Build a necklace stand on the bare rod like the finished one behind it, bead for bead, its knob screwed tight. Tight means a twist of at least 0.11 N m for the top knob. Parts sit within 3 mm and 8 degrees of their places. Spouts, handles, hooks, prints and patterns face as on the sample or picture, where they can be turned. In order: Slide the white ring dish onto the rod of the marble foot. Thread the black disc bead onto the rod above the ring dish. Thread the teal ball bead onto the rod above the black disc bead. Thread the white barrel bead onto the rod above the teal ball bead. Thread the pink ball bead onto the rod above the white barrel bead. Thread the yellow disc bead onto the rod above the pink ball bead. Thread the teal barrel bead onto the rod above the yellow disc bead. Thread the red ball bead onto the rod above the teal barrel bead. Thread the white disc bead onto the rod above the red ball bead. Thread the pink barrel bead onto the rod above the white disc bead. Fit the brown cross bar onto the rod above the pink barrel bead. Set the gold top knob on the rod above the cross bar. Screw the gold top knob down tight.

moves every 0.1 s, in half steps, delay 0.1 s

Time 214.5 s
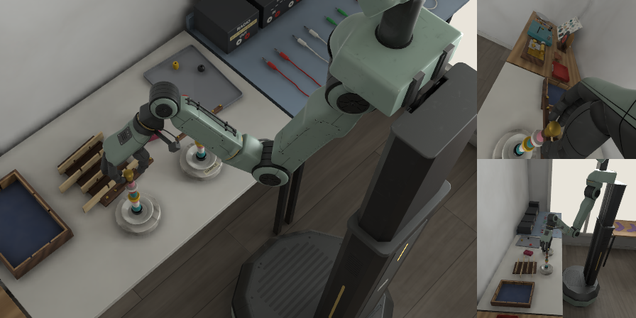C558 R440868465501600500407501463034t520526649i530578650m508579650r487548580e534862469

Rt500506500i500499500m500494500
Rt500506500m500494500
Rt500506499i500500499m500499499
Rt500506500
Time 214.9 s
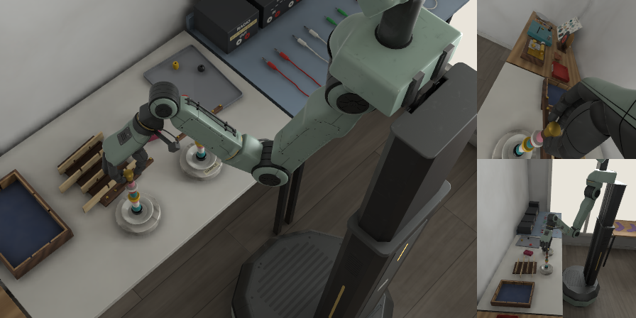C558 R440868465500600500407500463023t520533649i530576650m508574651r487548580e534862469

Rt500505500
R503500501t499501500
Rt500507498i499495499m499494498r500500499
R500500500t501518494i499489497m499489496r500500496
Rt503527490i498485495m499485493
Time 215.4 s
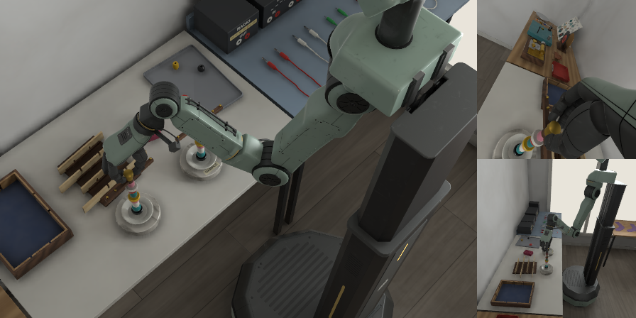C558 R440868465501600500407500463020t520537649i531577650m508575650r487548580e534862469

Rt503525491i498487496m499487494r500500496
Rt502518494i498490497m500489496r500500497
Rt502519494i498489497r500500497
Rt502522492i498488496m500487495r500501497
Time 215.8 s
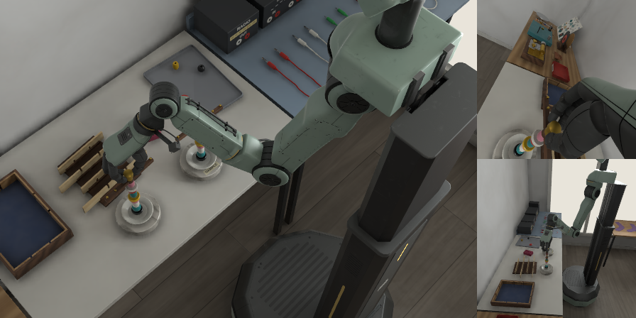C558 R440868465501600500407500463017t520539648i531575650m508573650r487548574e534862469

Rt502519494i499490497m499489496r500501497
Rr500501497
Rr500501497
R500502500
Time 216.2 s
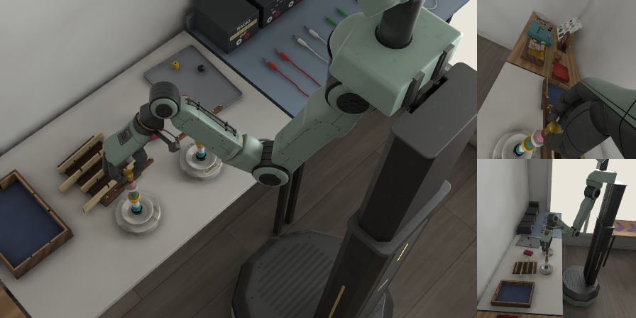C558 R440868465500600500407500463017t520538648i531575650m508573650r487549570e534862469

R500506500r500501498
R500510500500504500500t502520493i498490496m500489495r500502499
R500514500500510500500t502523492i498488496m500488495
R500514500500518500500t503526491i497487496m500487494
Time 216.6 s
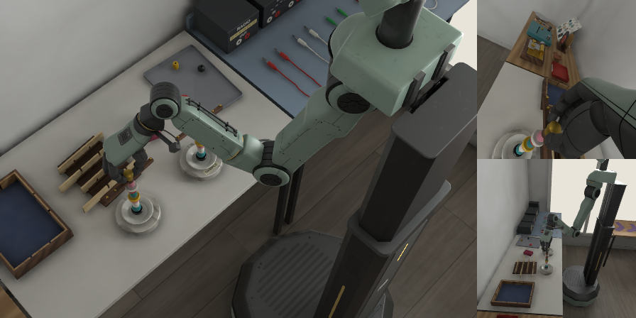C558 R440868465500600500406500465016t520538648i531574649m508573650r487552568e535862468

R500514500501524497500t503527490m499486494
R500514500501528497500
R501514502499528498500t505527490
R502514504499528498500
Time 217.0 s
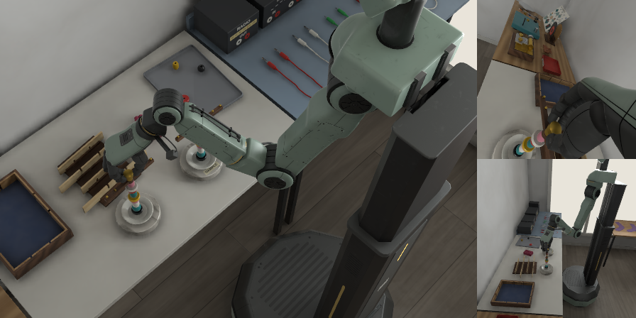C558 R440868464500600500402500480016t517538648i530573649m508573650r487552568e536863467

R502514504501528497500
R502514504501528497500
R502512504499530498500
R501512502500530500500t508527491
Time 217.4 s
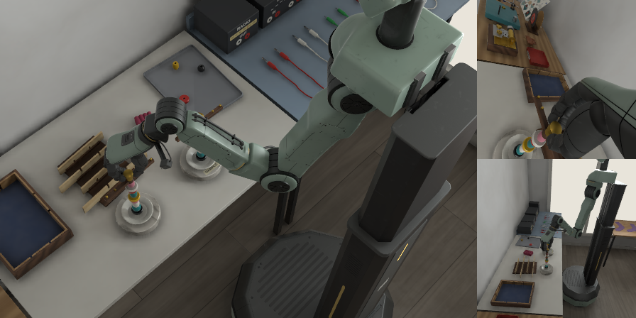C558 R440868464500600500400500501016t516539648i531573649m508574650r487552568e538864465

R501514502502528499500
R502512504501528497500t510527490i498488496
R500512504501530497500
R499512503499530498500
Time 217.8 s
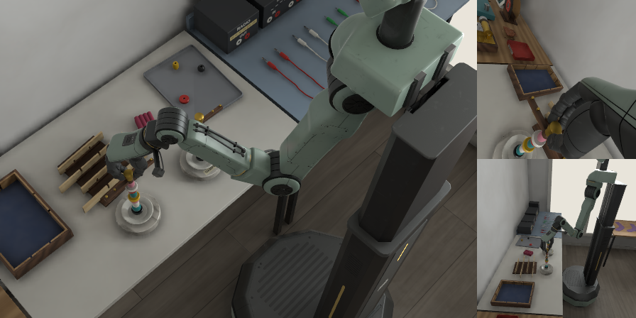C558 R440868464499600500403500524015t516539648i531573649m508573650r487552568e538864462

R501512502499528498500
R501512502501528497500
R500512500501530497500t511526490i497487495
R500512500501530497500
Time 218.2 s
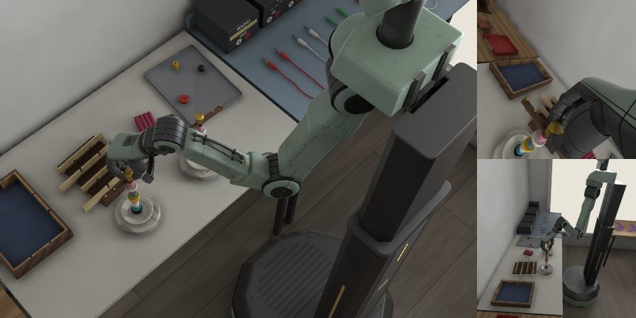C558 R440868464499600499409500542015t516539648i531573649m508573650r487552568e538864461

R501512502501528497500
R501512502499528498500
R501512502499530498500t513527491m499485493
R501512502501530497500
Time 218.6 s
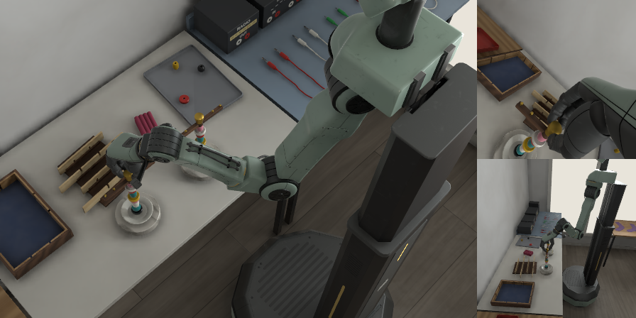C558 R440868464499600499420500559015t515539647i531572649m508573650r487552568e535863458

R501512502501530497500t515527490
R501512502499522498500
R501512502499512498500
R501512502501500497500
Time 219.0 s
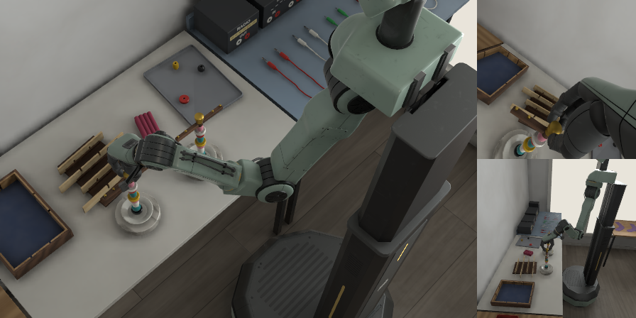C558 R440868464499600499432500573014t515540647i531573649m507573649r487552568e533862457

R501512502501486497500
R501512502499478498500t516527490i497486495
R501512502500478500500
R500512500502484499500
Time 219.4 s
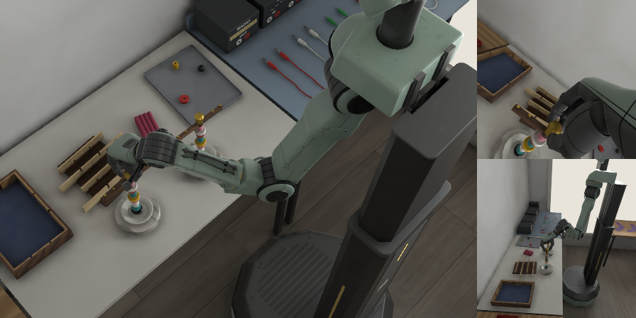C558 R440868464500600499424500565014t518539648i532573649m507572649r487552568e535863458

hold
R500512500499500498500
hold
Rt510523492i497487496m500490496
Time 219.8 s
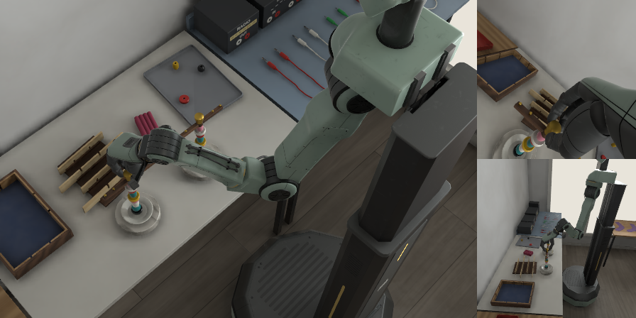C558 R440868465499600500421500561014t520539648i532574649m507571649r487552568e535863458

R499506498t504510497i498494498m500496498
R499500498t500499500i500501500m500501500
R499498498
hold
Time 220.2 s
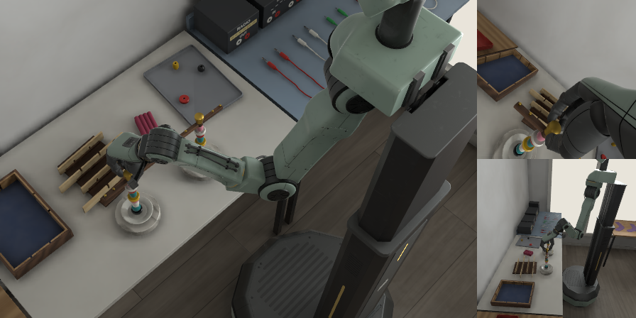C558 R440868465500600500421500562018t519537648i532575649m507572649r487552568e535863458

R500496500t501500500i500501500m500501500
R500494500t501498500i500502500m500502500
R500484500t500494500i500506500m500507500r500499502
R500470500t500490500i499509500m501513499r500498506
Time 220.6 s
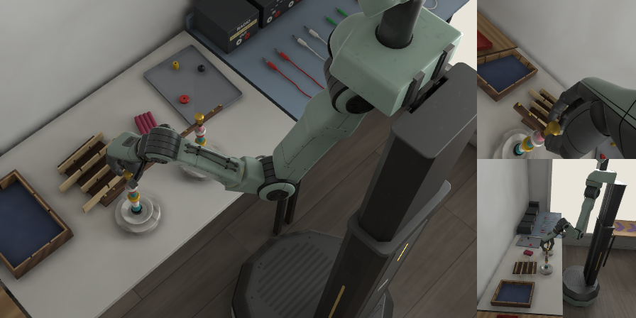C558 R440867465500600500421500562022t520536648i532577650m507575650r487552568e534862458

R504458500496496502500t500489500i499511500m501513500r500499506
R510450502493490503500t500489500i499511500m501512500r500499507
R518452505488486507500t500489501i500511501m501510501r500499506
R522460506482482510500i500508500m501507500r500498504
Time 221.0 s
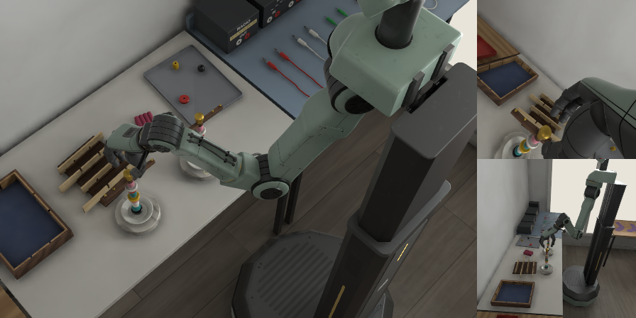C558 R441857464498600496418501558050t519522648i531591650m508591649r487550576e531861458

R524468505481478511500i500503500m500504500r500499502
R523468503481478511500
R519474503484482509500r500500501
R514482503487486506500
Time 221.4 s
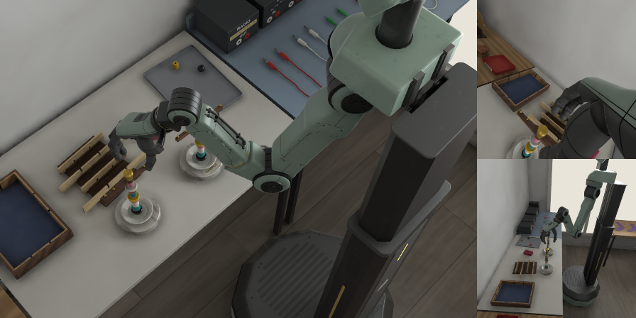C558 R446850465491598481410501544061t519516649i531596650m508596650r487549579e533862464

R509490500493492503500
hold
hold
R500500500
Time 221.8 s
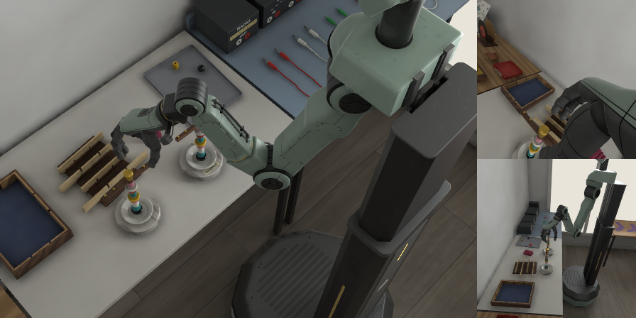C558 R448848465490597476408501539062t519516649i531596650m508596650r487549580e534862466

hold
hold
hold
hold
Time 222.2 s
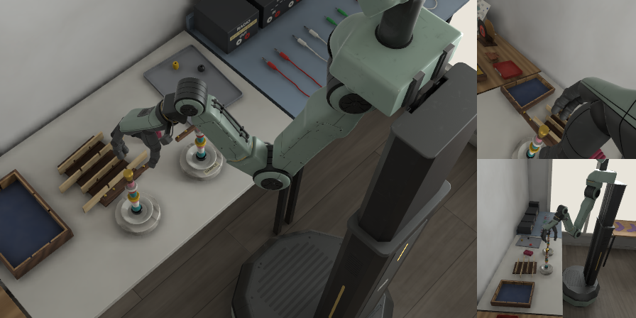C558 R448848465491597476408501540061t519516649i531596650m508596650r487549580e534862466

hold
hold
hold
hold
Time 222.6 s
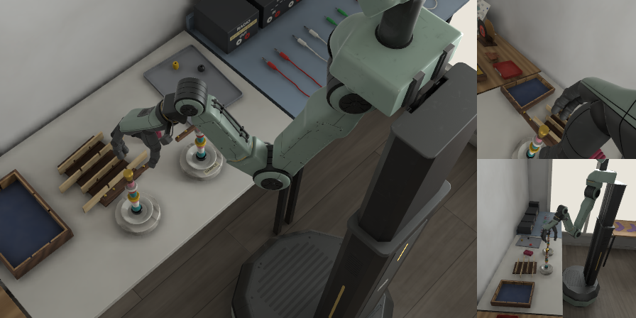C558 R448848465491597476408501540061t519516649i531596650m508596650r487549580e534862466

done
